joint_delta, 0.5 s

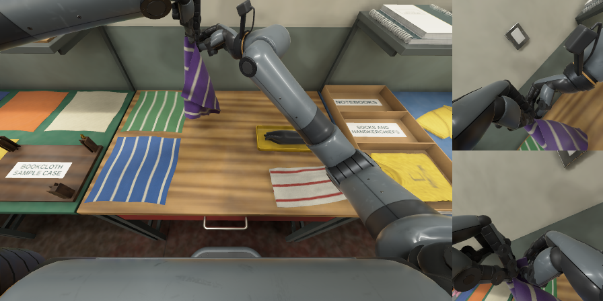R joints 46 25 -29 103 48 -47 83, 649 88 1077, -1 95 -31, 100 1 1, 5, tips 17 36 123, 25 58 124, 6 57 124, -13 40 67. L joints 93 69 -68 116 69 -69 58, 614 84 1116, 18 0 -98, -95 26 -18, 0, tips 15 -42 124, 24 -48 124, 6 -49 125, -14 -43 56. Torso joints 562. Base. Head 0 55. Camera 122 0 1306, 57 0 -82, 0 -100 0

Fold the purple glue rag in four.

R500500500500500500500495t502516494i499490497m500492497r500500495 L500500500500500500500501t505479492i499511495m500510495r500500500 B500500500
